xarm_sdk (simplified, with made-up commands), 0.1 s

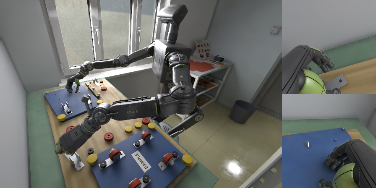R 708 8 49, 3 49 -87, 100 -1 2, 27, tips 15 26 125, 21 67 125, 4 68 125, -12 68 121, -28 70 109. L 566 506 85, 25 -30 -92, -81 -59 -3, 42, tips 15 -18 124, 23 -76 126, 6 -75 125, -10 -40 66, -21 -39 59. Base. Camera 364 882 565, -16 -84 -52, -99 14 8
right.set_servo_cartesian([708.2, 8.4, 49.1, 178.4, -29.5, 90.2])
right.set_gripper_position(238)
right.move_thumb(14.9, 25.7, 124.8)
right.move_index(20.9, 67.5, 125.4)
right.move_middle(4.1, 67.5, 125.0)
right.move_ring(-12.3, 67.8, 120.9)
right.move_little(-27.7, 70.1, 108.9)
left.set_servo_cartesian([566.4, 505.7, 84.5, -177.9, -22.7, -54.8])
left.set_gripper_position(375)
left.move_thumb(15.2, -18.1, 124.3)
left.move_index(23.5, -75.7, 125.5)
left.move_middle(6.1, -75.2, 125.2)
left.move_ring(-10.2, -40.2, 66.2)
left.move_little(-21.1, -39.3, 59.4)
base.move(0.0, 0.0, 0.0)

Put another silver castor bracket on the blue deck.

right.set_servo_cartesian([704.7, 8.1, 33.3, 180.2, -30.1, 89.6])
right.set_gripper_position(234)
right.move_thumb(15.1, 25.8, 124.8)
right.move_index(20.9, 66.8, 125.5)
right.move_middle(4.1, 66.8, 125.5)
right.move_ring(-15.7, 89.6, 124.9)
right.move_little(-27.7, 70.3, 109.0)
left.set_servo_cartesian([551.0, 535.0, 84.1, -179.1, -25.1, -48.9])
left.set_gripper_position(377)
left.move_thumb(15.3, -18.1, 124.4)
left.move_index(23.5, -75.9, 125.5)
left.move_middle(6.1, -75.4, 125.2)
left.move_ring(-10.3, -40.4, 66.2)
left.move_little(-20.7, -39.5, 60.1)
base.move(0.0, 0.1, 0.0)
